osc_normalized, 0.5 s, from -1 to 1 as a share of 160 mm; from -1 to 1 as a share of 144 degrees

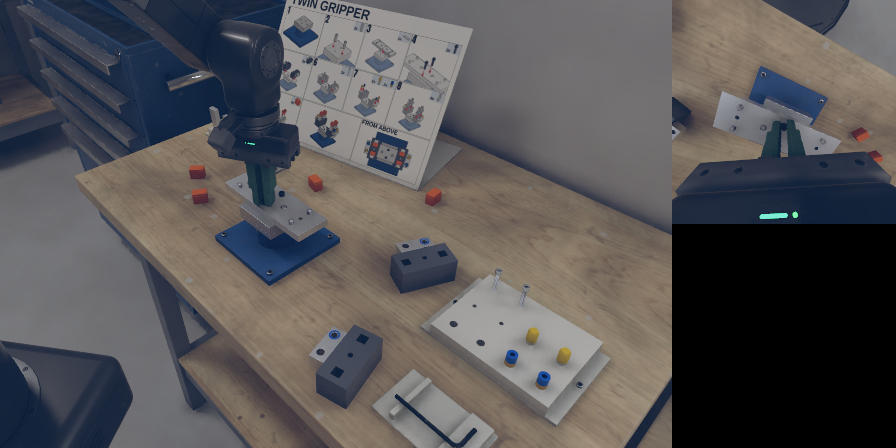R 475 -214 904, 0 0 -100, 14 99 0, 8. Base. Camera -166 -437 1386, 77 13 -63, 16 -99 -1

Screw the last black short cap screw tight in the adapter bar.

[0.005, -0.002, -0.003, 0.000, 0.000, 0.000, 0.58, 0.000, 0.000, 0.000]
